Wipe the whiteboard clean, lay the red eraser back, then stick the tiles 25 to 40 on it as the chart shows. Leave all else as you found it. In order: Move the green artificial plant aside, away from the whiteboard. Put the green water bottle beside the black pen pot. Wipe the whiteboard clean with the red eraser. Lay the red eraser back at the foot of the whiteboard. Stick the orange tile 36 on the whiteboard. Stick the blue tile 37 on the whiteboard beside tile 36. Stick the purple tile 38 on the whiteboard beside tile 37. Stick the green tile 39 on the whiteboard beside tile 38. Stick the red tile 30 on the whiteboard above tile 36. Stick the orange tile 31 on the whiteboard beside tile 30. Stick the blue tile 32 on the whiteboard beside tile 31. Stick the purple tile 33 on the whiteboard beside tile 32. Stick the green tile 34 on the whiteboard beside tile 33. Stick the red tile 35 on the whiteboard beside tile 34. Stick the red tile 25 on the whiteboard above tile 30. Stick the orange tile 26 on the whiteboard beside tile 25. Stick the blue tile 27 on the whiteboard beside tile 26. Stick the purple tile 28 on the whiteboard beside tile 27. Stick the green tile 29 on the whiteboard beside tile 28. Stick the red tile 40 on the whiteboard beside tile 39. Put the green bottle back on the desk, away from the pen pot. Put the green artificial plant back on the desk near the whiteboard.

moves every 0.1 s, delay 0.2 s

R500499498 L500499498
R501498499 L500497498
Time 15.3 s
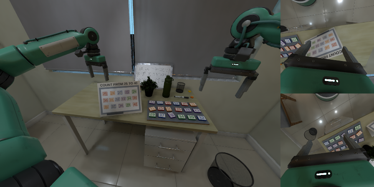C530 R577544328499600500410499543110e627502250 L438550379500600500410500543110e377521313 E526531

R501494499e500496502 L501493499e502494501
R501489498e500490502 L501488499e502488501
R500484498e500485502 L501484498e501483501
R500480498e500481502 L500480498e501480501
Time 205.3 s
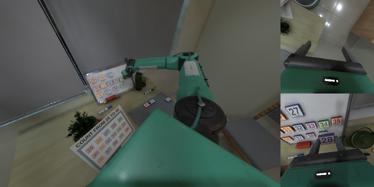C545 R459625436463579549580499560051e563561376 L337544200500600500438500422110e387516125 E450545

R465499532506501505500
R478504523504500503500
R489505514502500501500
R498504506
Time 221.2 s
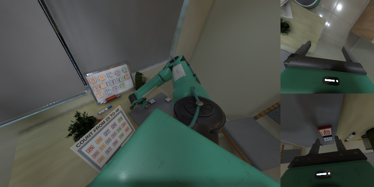C545 R516670387550574544434500575052e556568377 L337544200500600500438500422110e387516125 E450545

R501507499
hold
hold
R500499499500500500480
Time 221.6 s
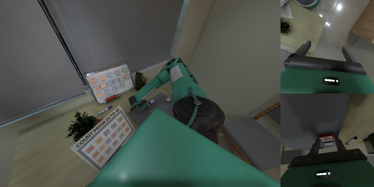C545 R516675387551574544435500576052e554570376 L337544200500600500438500422110e387516125 E450545

hold
hold
hold
hold
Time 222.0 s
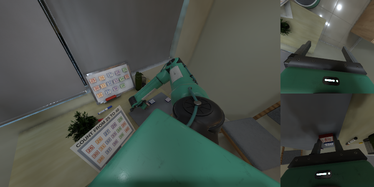C545 R516675387551574544435500576041e554570377 L337544200500600500438500422110e387516125 E450545

hold
R500493500500499500500
R499485502501499501500
R495475511503500503500
R488470521507502505500
R473476534513503509500
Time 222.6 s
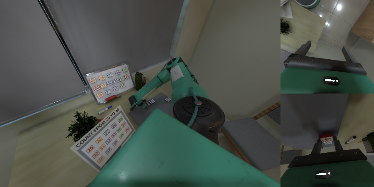C545 R515671388550574545434498575041e557567376 L337544200500600500438500422110e387516125 E450545

R459486543518504513500e479500504
R450492546522504516500e468504505
R448494545525503518500e465508504
R449493545527502520500e466511502
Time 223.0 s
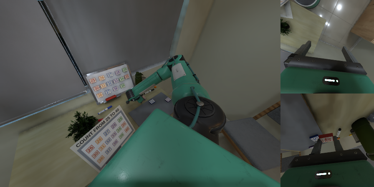C545 R501663403541571558441473576041e550567378 L337545200500600500438500422110e387516125 E450545

R453489547529502522500
R463486553530500523500
R474486557529499521500e478512498
R485491555523498516500e471502499
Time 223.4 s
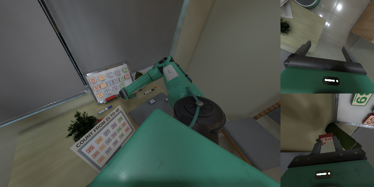C545 R480658424524553581459429558041e538571378 L337544200500600500438500422110e387516125 E450545

R491497547516498511500e466497499
R492501533509498506500e472501498
R494504517
R497503506
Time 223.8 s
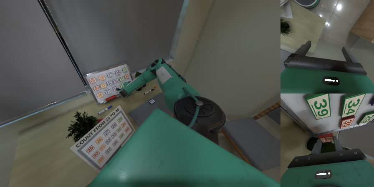C545 R473656446514530594476408533041e526572377 L337544200500600500438500422110e387516125 E450545

hold
hold
hold
R501499500
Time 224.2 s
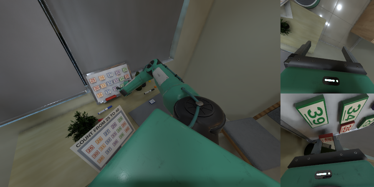C545 R471657449513529595477408532041e524573376 L337544199500600500438500422110e387516125 E450545

R501499500
hold
R502499500
hold
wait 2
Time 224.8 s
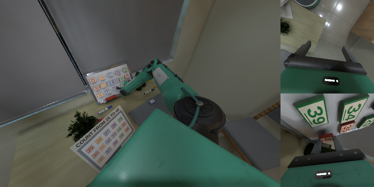C545 R471657449513529595477408532041e525573376 L337544200500600500438500422110e387516125 E450545

R499501500
R497503502
R496504503
R497504504
R498502503
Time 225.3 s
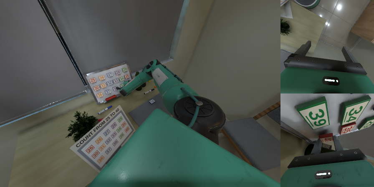C545 R470658450513529595477408532041e523574376 L337544200500600500438500422110e387516125 E450545

R499500501500500500510
hold
hold
hold
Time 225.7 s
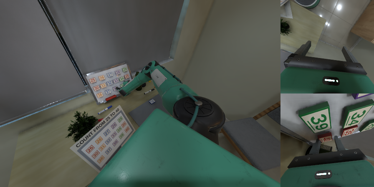C545 R469659451513529595477408532051e522575375 L337544200500600500438500422110e387516125 E450545

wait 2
R502499498
R504498496
R507496492
R509491488499500500500
R511481480494499498500
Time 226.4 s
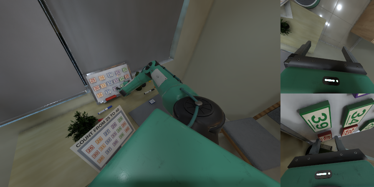C545 R470659450513529595477408532051e523574376 L337544199500600500438500422110e387516125 E450545

R512472473486497496540
R512463476476494493540
R512459482469491490539
R512461490468489490500e546471497
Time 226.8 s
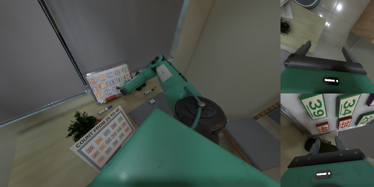C545 R475650440512543590471415544072e539560379 L337544199500600500438500422110e387516125 E450545

R512465497470488491500
R513468503473488493500
R513470506474487495500
R515472508475487496500
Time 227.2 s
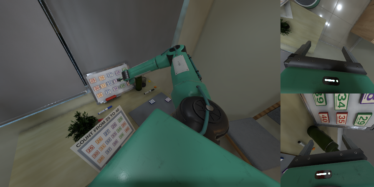C545 R479634437508576564450447569100e556550377 L337545200500600500438500422110e387516125 E450545

R517473509476487496500
R518475511476485497500
R518478513476485499500
R517485514478486500500
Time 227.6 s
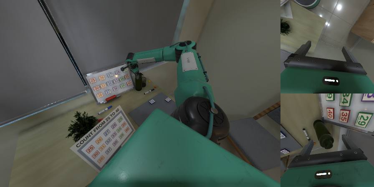C545 R486623441504594534433478571100e561546376 L337545200500600500438500422110e387516125 E450545

R514492513482487501500
R510501509488491502500
R506506504493495501500
R503505500
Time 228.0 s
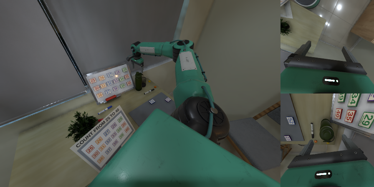C545 R493618447500600504420497560100e554547377 L337545200500600500438500422110e387516125 E450545

hold
hold
R501499499
hold
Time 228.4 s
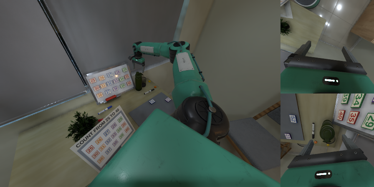C545 R493620448500600500418500558100e553548378 L337544200500600500438500422110e387516125 E450545

hold
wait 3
R501504498
R500511498
R500520499
